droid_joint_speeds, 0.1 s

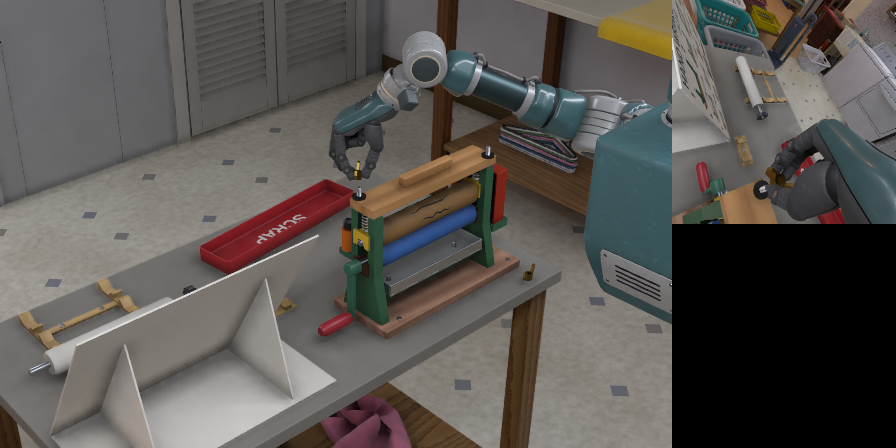R joints 61 25 -49 87 56 -76 6, 634 -12 295, 0 1 -100, 77 64 1, 9, tips 15 32 125, 24 54 125, 7 57 125, -10 41 60, -22 41 54. Torso joints 796. Base. Camera -479 1069 1116, 63 -58 -51, -68 -73 -1

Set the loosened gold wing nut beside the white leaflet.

[-0.09, -0.17, -0.16, 0.24, -0.49, -0.03, 0.60, 1.00, 0.000, 0.000, 0.000, 0.000, 0.000, 0.000, 0.000, 0.000, 0.000, 0.000, 0.000, 0.000, 0.000, 0.000, 0.000, 0.000, 0.000, 0.000, 0.00]
